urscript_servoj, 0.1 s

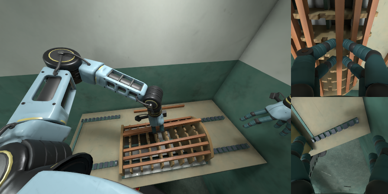R joints 109 54 -111 79 102 -88 105, 528 -361 229, 0 0 -100, 14 -99 0, 112, tips 19 -66 131, 19 66 131, -19 66 131, -19 -66 131. L joints 109 40 -116 124 -87 63 113, 369 71 157, 6 -13 -99, 85 53 -2, 5, tips 18 11 130, 19 -11 131, -19 -11 131, -19 11 131. Torso joints 757. Base. Camera 114 19 623, 65 30 -69, 41 -91 -1
servoj([1.9076, 0.9353, -1.9367, 1.3755, 1.7781, -1.5326, 1.8272]) # right
rq_move(0) # right
set_thumb([0.019, -0.066, 0.131]) # right
set_index([0.019, 0.066, 0.131]) # right
set_middle([-0.019, 0.066, 0.131]) # right
set_ring([-0.019, -0.066, 0.131]) # right
servoj([1.8971, 0.6901, -2.0171, 2.1681, -1.5220, 1.0977, 1.9798]) # left
rq_move(243) # left
set_thumb([0.018, 0.011, 0.130]) # left
set_index([0.019, -0.011, 0.131]) # left
set_middle([-0.019, -0.011, 0.131]) # left
set_ring([-0.019, 0.011, 0.131]) # left
set_torso([0.757])
set_base([0.000, 0.000, 0.0000])

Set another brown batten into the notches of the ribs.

servoj([1.9099, 0.9368, -1.9363, 1.3782, 1.7776, -1.5340, 1.8287]) # right
servoj([1.8986, 0.6907, -2.0328, 2.1740, -1.5243, 1.0788, 1.9786]) # left
rq_move(255) # left
set_thumb([0.018, -0.011, 0.118]) # left
set_index([0.019, 0.023, 0.108]) # left
set_middle([-0.019, 0.022, 0.109]) # left
set_ring([-0.019, -0.022, 0.109]) # left
set_base([0.000, 0.000, 0.0003])
